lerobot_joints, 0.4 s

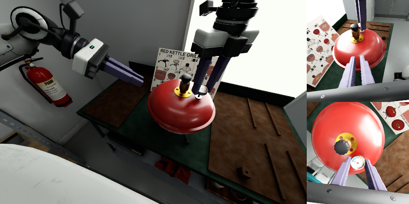R joints 125 14 -103 81 -57 92 31, 454 -37 287, 1 0 -100, 54 -84 0, 39. L joints 89 83 -69 124 -54 57 -29, 407 171 303, 31 -76 -57, -93 -37 0, 13. Torso joints 371. Base. Camera 146 27 501, 66 23 -72, 33 -94 0
{"right_j1.pos": 124.8, "right_j2.pos": 14.0, "right_j3.pos": -103.5, "right_j4.pos": 81.1, "right_j5.pos": -56.6, "right_j6.pos": 91.5, "right_j7.pos": 30.9, "right_grip.pos": 30, "left_j1.pos": 89.0, "left_j2.pos": 83.5, "left_j3.pos": -68.6, "left_j4.pos": 124.4, "left_j5.pos": -53.6, "left_j6.pos": 57.0, "left_j7.pos": -29.3, "left_grip.pos": 10, "t1.pos": 370.8, "forward.pos": 0.0, "left.pos": 0.0, "turn_left.pos": 0.0}

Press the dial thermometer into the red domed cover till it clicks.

{"right_j1.pos": 124.0, "right_j2.pos": 14.6, "right_j3.pos": -103.9, "right_j4.pos": 82.5, "right_j5.pos": -57.4, "right_j6.pos": 90.3, "right_j7.pos": 31.4, "right_grip.pos": 21, "left_j1.pos": 88.9, "left_j2.pos": 83.3, "left_j3.pos": -68.7, "left_j4.pos": 124.3, "left_j5.pos": -53.6, "left_j6.pos": 57.0, "left_j7.pos": -29.3, "left_grip.pos": 10, "t1.pos": 370.8, "forward.pos": 0.0, "left.pos": 0.0, "turn_left.pos": 0.0}
